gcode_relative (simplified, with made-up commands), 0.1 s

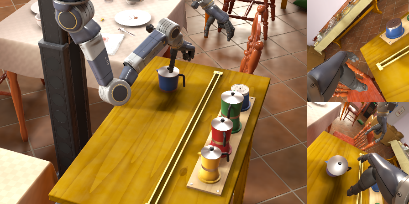R 336 135 152, -1 0 -100, 25 97 0, 96, tips 15 -12 123, 24 106 124, 6 107 125, -10 40 66, -22 39 59. L 424 401 163, 0 0 -100, -100 0 0, 87, tips 15 4 124, 24 -98 125, 6 -98 125, -10 -41 66, -22 -39 59. Base. Camera 827 -1453 1159, -29 76 -59, 93 36 0

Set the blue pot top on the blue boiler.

T1 G91 G1 X-12.1 Y7.0 Z-3.3 A0.1 B0.0 C5.7 S96.0
T2 G91 G1 X0.0 Y0.0 Z0.0 A0.0 B0.0 C0.0 S87.7
